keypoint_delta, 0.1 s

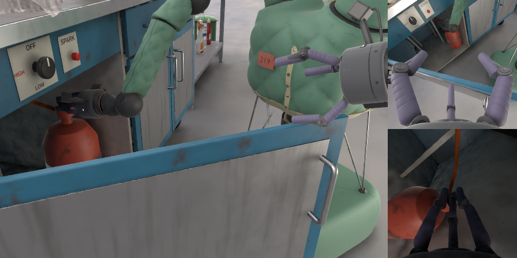R -395 397 911, -91 18 38, -17 -98 6, 21. L 165 190 520, -71 36 60, 61 -11 79, 102. Camera 923, 0 47 88, 100 -1 0

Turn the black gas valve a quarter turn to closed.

R487498500498496498500505498 L500500500499500500499500500
